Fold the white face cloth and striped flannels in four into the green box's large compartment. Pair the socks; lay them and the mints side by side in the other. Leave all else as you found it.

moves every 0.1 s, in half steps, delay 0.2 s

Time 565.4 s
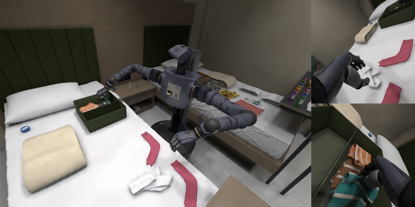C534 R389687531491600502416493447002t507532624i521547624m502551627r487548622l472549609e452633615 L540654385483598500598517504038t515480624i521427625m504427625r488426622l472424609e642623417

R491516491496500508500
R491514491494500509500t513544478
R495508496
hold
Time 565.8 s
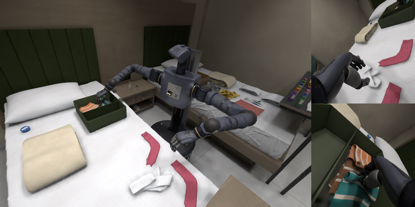C534 R386691529485599499416487447002t507532624i521547624m502551627r487548622l472549609e451633614 L540654385483598500598517504038t515480624i521427625m504427625r488426622l472424609e642623417

R500500500
hold
R499498498
R497494495498500501500e501506502
R494488492498500504500
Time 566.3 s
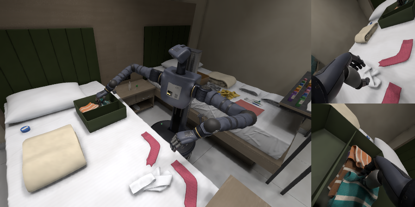C534 R385692528482598497417483447002t507533624i521547624m502551627r487549622l472549609e450633614 L540654385483598500598517504038t515480624i521427625m504427625r488426622l472424609e642623417

R494486492496500505500
R493486490496500505500
R493486490496500505500
R493486490497500507500
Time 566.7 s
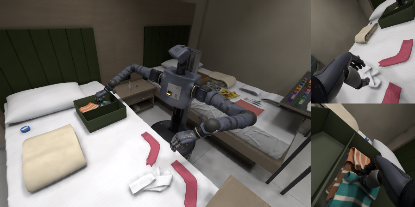C534 R384690527480598495417480448002t507533624i521547625m502552627r487549622l472549609e450634613 L540654385483598500598517504038t515480624i521427625m504427625r488426622l472424609e642624417

hold
hold
R500500500
hold
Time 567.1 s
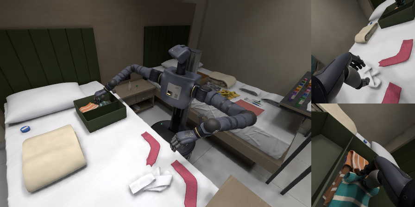C534 R383688525476597493418476448002t507533624i521547625m502552627r487549622l472549609e450633613 L540654385483598500598517504038t515480624i521427625m504427625r488426622l472424609e642624417

Rt513543479i497479488
R499496498497500502500t511533487i498488494m502492494r500504500l499505501
R497494495493500505500t509510497i500509501m501506497r500514500l498513501
R497494495495500506500t508493501i500520501m501513500r500517501l499523501
R497496495495500506500t508489501i498521501m501516499r501512499l500517500
R497494495495500506500t506486501i498518499m501514499r501509499l502509499
R497494495495500506500t502493500i499507499m501506498l502503499
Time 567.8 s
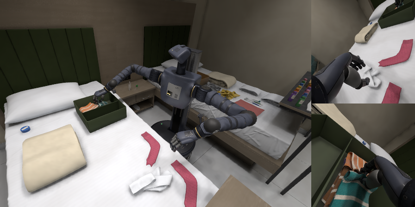C534 R382687524474596491418473449005t509535623i523552626m503557626r487557622l471557610e450634613 L540654385483598500598517504038t515480624i521427625m504427625r488426622l472424609e642624417

R497496495495500506500t500499500i500501500m500501500r500504500l501502499
R497494495495500506500e500496500
R496490498i500498500e500496500
R497490500498498501500i500499500m500499500e501496502
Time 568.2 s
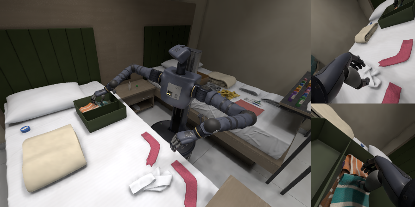C534 R381686523470594487420467450034t516523624i521571625m504571625r488569621l473571610e450634613 L540654385483598500598517504038t515480624i521427625m504427625r488426622l472424609e642624417

R497490500498496501500
R497488500
R497486500498498501500
R499488498497498500500
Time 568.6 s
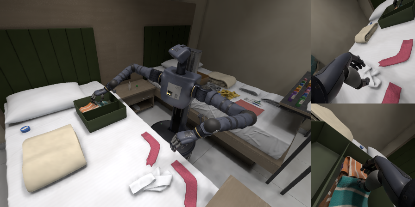C534 R381684522468593484421464450031t515524624i521570625m504570626r488570622l472572609e451633614 L540654385483598500598517504038t515480624i521427625m504427625r488426622l472424609e642623417

R499488498
R497486500500496500500
R500480500500494497500
R501474502501494494500
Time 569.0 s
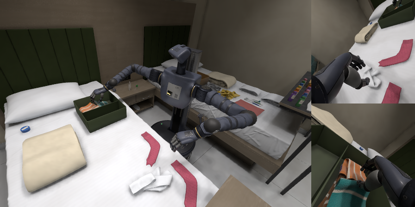C534 R380681522468593483422463449031t515524624i521570626m504570625r488570622l472572609e451633614 L540654385483598500598517504038t515480624i521427625m504427625r488426622l472424609e642623417

R502470503501494492500
R502468503501494492500
R502468503501496492500
R504468502504496492500
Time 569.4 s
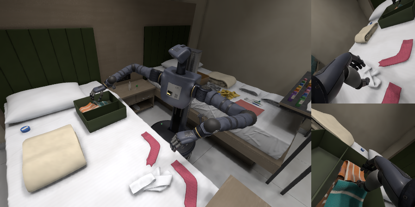C534 R380676522472594482423467445031t515524624i521570626m504570625r488570622l472572609e452632615 L540654385483598500598517504038t515480624i521427625m504427625r488426622l472424609e642623417

R516460501507494490500
R530452501509494489500
R537448501510496486500 L500500500
R536450502510496486500
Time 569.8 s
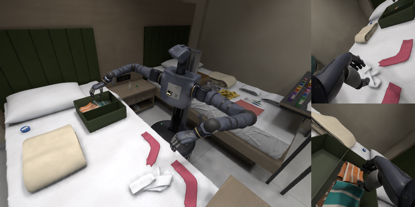C534 R382668523479596484423474441031t515524624i521570626m504570625r488570622l472572609e452632615 L540654385483598500598517504038t515480624i521427625m504427625r488426622l472424609e642623417

R536450502511494488500
R536454502511496488500e488500489
R523470501506498491500e490502490
hold
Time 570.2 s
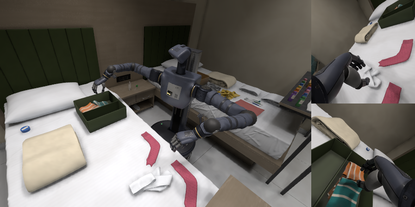C534 R390657524489599490424485437031t515524624i521570626m504569625r488570622l472572609e450631614 L540654385483598500598517504038t515480624i521427625m504427625r488426622l472424609e642623417

hold
hold
hold
hold
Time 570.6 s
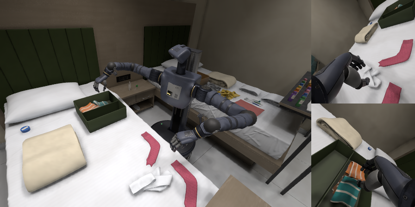C534 R394654524493599493424490436031t515524624i521570626m504569625r488570622l472572609e449631612 L540654385483598500598517504038t515480624i521427625m504427625r488426622l472424609e642624417

R520500476501496502500t500495500i500505500m500505500r500505500l500505500 L486518498499498498500t500501500i500499500m500499500r500499500l501499500
R540500452500492503500 L474538494499496496500
R549500441498490501500 L467548491500496493500
R549500441498490501500i500501500l500501500 L469546490500496493500
R548500444498492501500 L468544493501494494500
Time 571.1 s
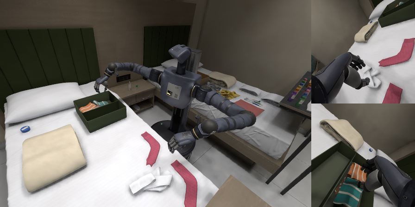C534 R396654520492599493425490434035t515522624i521572626m504572625r488572622l472575609e448630611 L538656385483599500598517505038t515480624i521427625m504426625r488426622l472424609e640624415

R548498444498492501500 L468546493499494496500
R548498444498490501500 L468546493499496496500e471502484
R547500445498490501500 L470546492501496494500
R544504447501492504500 L475538493499496496500
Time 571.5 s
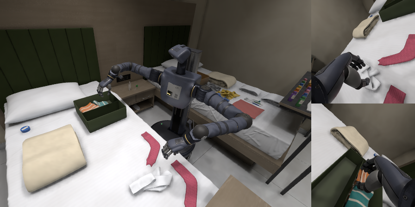C534 R408654506491599491431488429040t515519624i521574626m504574625r488575622l472577609e443627606 L530668383489599499599511509039t515480624i521426625m504426625r488425622l473423609e633626412

R541506447502494506500 L480534497499496496500
R541508447503494508500 L486532498500496497500
R539510448503494508500 L486532498500496497500
R539510448504494509500e474476445 L485530496499496498500
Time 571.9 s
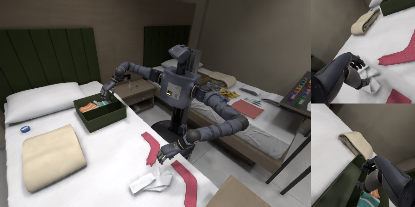C534 R417654496490599491435486425040t515519624i521574626m504574625r488575622l472577609e437623597 L525676381492600499599508512039t515480624i521426625m504426625r488425622l473423609e627627409

R539508448504494509500 L483530497500496497500
R539506448504494509500 L485532496500496497500
R539510448503494508500 L485532496500496497500
R539510448503494508500 L485532496499496496500
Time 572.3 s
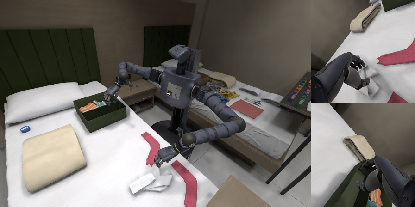C534 R426656483483598493440484422040t515519624i521574626m504574625r488575622l472577609e431619584 L521684381495600500599505515039t515480624i521426625m504426625r488425622l473423609e623629407

R537508452503494508500 L486530498
R522504469 L492518499
R507500490
hold
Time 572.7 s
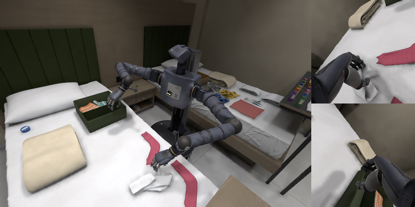C534 R434658472477597495444483419040t515519624i521574626m504574625r488575622l472577609e427615569 L518691380497600500598503517039t515480624i521426625m504426625r488425622l473423609e618631406

hold
L500512497500494500500t500499500r500501500l500501500
L500524497500488500500t500495500i500502500m500502500e500498500
L499530498500488500500t500499500i501500500m500501500
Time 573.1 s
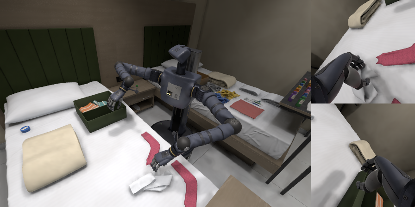C534 R435658470477597495445483418040t515519624i521574626m504574625r488575622l472577609e427615567 L518691380497600500598503517039t515480624i521426625m504426625r488425622l473423609e618632406

L499528498500488500500i500501500
L500530497500488500500
L500528497500488500500
L499528498500492500500
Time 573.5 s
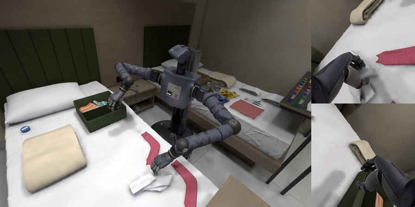C534 R435658470477597495445483418040t515519624i521574626m504574625r488575622l472577609e427615567 L518697379497600500597503526036t515478624i521427625m504427625r488426622l473424609e617632406

L500528500498498501500
L501522502
L500512500
L500506500500500503500
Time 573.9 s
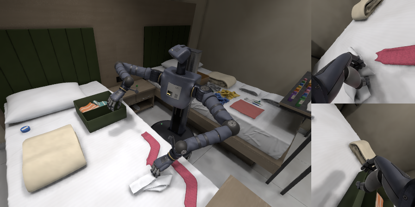C534 R435658470477597495445483418040t515519624i521574626m504574625r488575622l472577609e427615568 L518703379497600499595503531037t515479624i521427625m504427625r488426622l473424609e617635406

L500508500
L500508500
L500508500
hold
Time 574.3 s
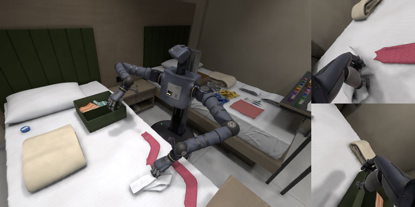C534 R435658471477597495445483418040t515519624i521574626m504574625r488575622l472577609e427615568 L518705379496600499595505531037t515479624i521427625m504427625r488427622l473424609e617636406

Ll499501499
hold
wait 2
Lt500496500i500504500m500505500r500505500l500507501
hold
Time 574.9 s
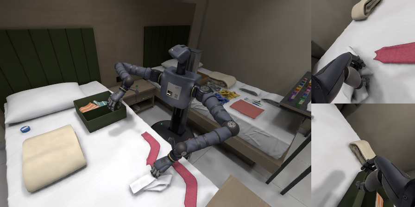C534 R435658471477597495445483418040t515519624i521574626m504574625r488575622l472577609e427615568 L517706379495600498595505531037t515479624i521427625m504427625r488427621l472425608e617636406

Lt500496500i500505500m500505500r500505500
Lt500496500i500505500m500505500r500505500l500506500
Lt500496500i500505500m500505500r500505500l500506500
Lt500496500i500505500m500506500r500505500l500506500
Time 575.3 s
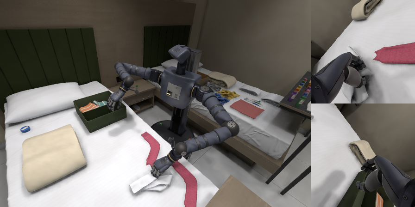C534 R435658471477597495445483418040t515519624i521574626m504574625r488575622l472577609e427615568 L517706379495600498595505531029t515475624i521432625m504431625r488431622l472431609e617636406

Lt500496500i500505500m500506500r500505500l500506500
L503506500t500496500i500505500m500506499r500505500l500506500
Lt500496500i500505500m500507499r500505500l500506500
Lt500496500i500506500m500507499r500506500l500506500
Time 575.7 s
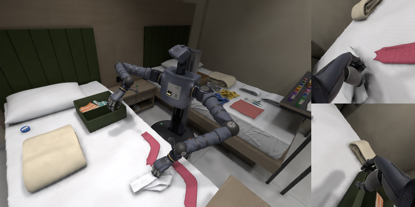C534 R435658471477597495445483418040t515519624i521574626m504574625r488575622l472577609e427615568 L517706379495600498595505531018t515470624i521438626m504436626r488437622l472438610e617636406

Lt500496500i500506500r500506500l500506500
Lt500496500i500506500m501506500r500506499l500506499
Lt500496500i500506500m501506500r500506499l500506499
Lt499495500i500507499m500506500r500506499
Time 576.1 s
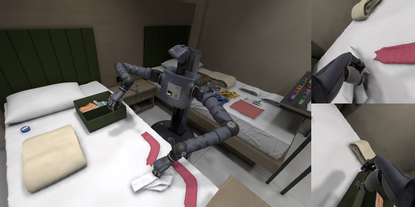C534 R435658471477597495445483418040t515519624i521574626m504574625r488575622l472577609e427615568 L517706379495600498595505531009t515466624i521443626m503441626r488442622l472445610e617636406

Lt499494500i500508498m500507499r500505500l500503500
Lt500493499m500507499r500505500
Lt501488497i499509497m500505498r500505500
Lt503472488i498518492m501509495
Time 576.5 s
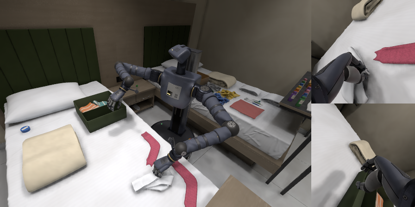C534 R435658471477597495445483418040t515519624i521574626m504574625r488575622l472577609e427615568 L517706379495600498595505531004t515465625i521447626m504446627r488448622l472450609e617636406

Lt505459478i497525488m501513493
Lt506456475i497528486m501513493
Lr500502499
hold
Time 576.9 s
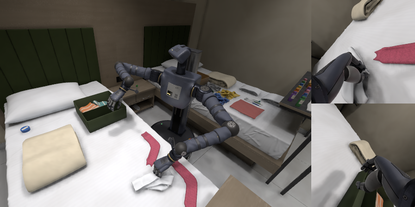C534 R435658471477597495445483418040t515519624i521574626m504574625r488575622l472577609e427615568 L517706379495600498595505531000t515462625i521448626m502449625r487451622l472451609e617636406

hold
hold
Lt506457475m503511494
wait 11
L504498499
L503488498
L500482497m503511494
L499480498
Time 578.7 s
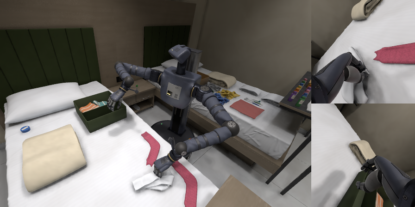C534 R435658470477597495445483418040t515519624i521574626m504574625r488575622l472577609e427615568 L517705379496600499595505531000t515462625i521448626m502450625r487452622l472451609e617636406

L500480500m503511494
L499476498500500503500
L496460491498500504500
L491444484498500504500m501512493e502478499
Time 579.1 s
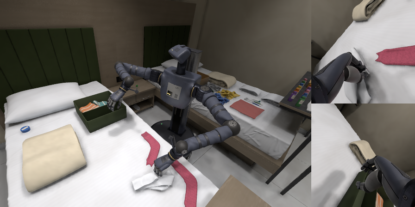C534 R435658470477597495445483418040t515519624i521574626m504574625r488575622l472577609e427615567 L517702378496600499595504531000t515462625i522448626m502450625r487453622l472451609e617635406

L489438481499500506500e495474496
L489438481499500506500
L490438483499500506500
L489434481
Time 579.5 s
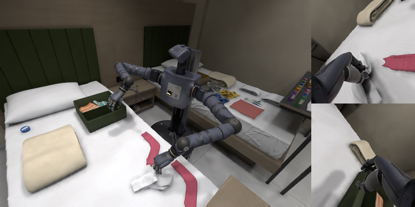C534 R435658470477597495445483418040t515519624i521574626m504574625r488575622l472577609e427615567 L516691375492600498595508531000t516462625i522448626m504450625r487453621l472451609e618631406

L489436481498500504500
L487438482497500507500
L490438483
L490436483498500504500
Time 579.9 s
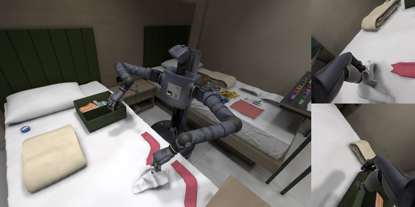C534 R435658470477597495445483418040t515519624i521574626m504574625r488575622l472577609e427615568 L513677371489599497594512531000t516462625i522448626m504450625r487453621l472451609e617627406

L487436482497500507500e489474498
L488436484497500507500e489474498
L488434486497500507500
L487434492497502507500
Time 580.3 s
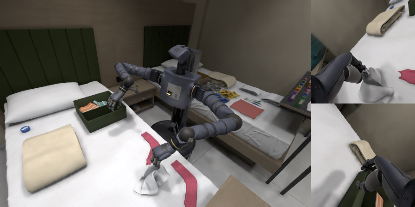C534 R435658470477597495445483418040t515519624i521574626m504574625r488575622l472577609e427615568 L510662367484599495594517531000t516462625i522448626m504450625r487453621l472451609e615623405

L484432494499502508500
L485432496497502510500
L487430495497502510500
L485430496497502510500
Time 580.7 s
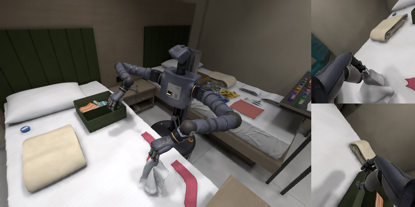C534 R435658470477597495445483418040t515519624i521574626m504574625r488575622l472577609e427615567 L507647365478597494593523530000t516462625i522448626m504450626r487453621l472451609e612619405

L484432494497502510500
L484432494497502510500e483474500
L485432493497502510500
L485430496497502510500
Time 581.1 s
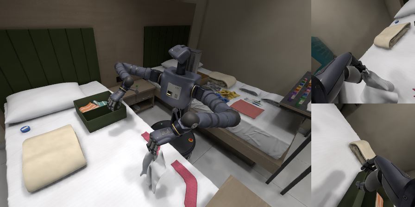C534 R435658470477597495445483418040t515519624i521574626m504574625r488575622l472577609e427615567 L503632364471595492591530527000t516462625i522448626m504450626r487453621l472451609e609616405

L485432496499502508500
L484432494496502508500
L485432493496502508500
L484436499499502508500
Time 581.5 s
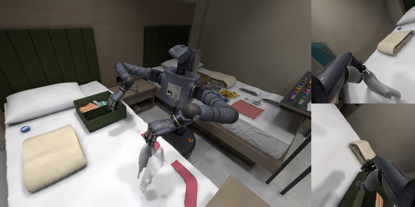C534 R435658470477597495445483418040t515519624i521574626m504574625r488575622l472577609e427615567 L500619363466594491590535526000t516462625i522447626m504450626r487453621l472451609e605611405

L477458519499502506500e483478504
L466484539
L461496549498502501500
R500500500 L463498551498504501500
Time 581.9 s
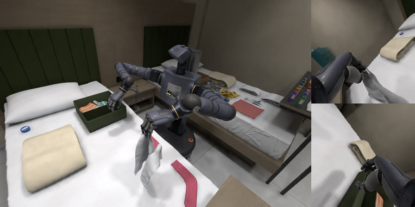C534 R435658470477597495445483418040t515519624i521574626m504574625r488575622l472577609e427615567 L496606363461592490588540524000t516462625i522447626m504450626r487453621l472451609e600606405

L464496550500504500500
L463496548500504500500
L461496549e481486504
L461496549500504500500e482484505
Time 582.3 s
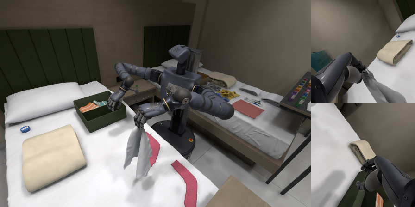C534 R435658470477597495445483418040t515519624i521574626m504574625r488575622l472577609e427615567 L488606374460591490589541521000t516462625i522447626m504450626r487453621l472451609e597605406

L463496551
L464496550501504502500
L463494548
L463496548500504500500
